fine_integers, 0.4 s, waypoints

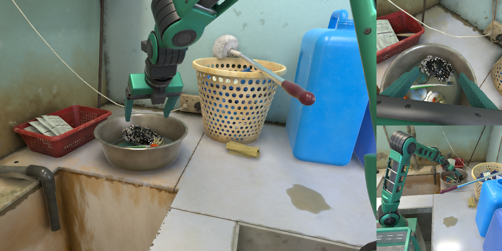R 746 -553 130, 39 -51 -77, -80 -60 0, 105. Camera 448 146 402, 22 -90 -37, -97 -25 4
74576,-55254,13047,24108,-12037,8775,10500

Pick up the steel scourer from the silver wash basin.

74990,-55898,12144,24110,-12036,8777,10500
